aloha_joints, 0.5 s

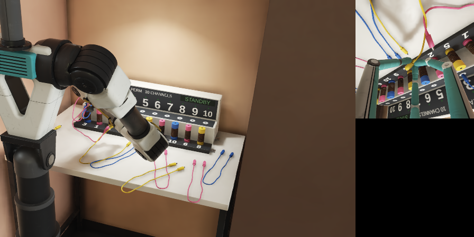R joints 31 21 -59 119 11 -111 38, 528 -80 99, 43 -16 -89, 85 40 34, 4, tips 0 -15 197, 2 3 196, -5 4 198. Torso joints 494. Base. Camera -886 -646 864, 88 19 -43, 25 -97 8
[0.538, 0.364, -1.036, 2.072, 0.184, -1.939, 0.672, 0.02, 0.000, -0.015, 0.197, 0.002, 0.003, 0.196, -0.005, 0.004, 0.198, 0.494, 0.000, 0.000, 0.000]

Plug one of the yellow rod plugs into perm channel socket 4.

[0.301, 0.278, -0.904, 2.062, -0.416, -1.543, 1.496, 0.20, 0.000, 0.011, 0.187, -0.026, -0.015, 0.179, 0.028, -0.016, 0.178, 0.494, 0.000, 0.000, 0.000]
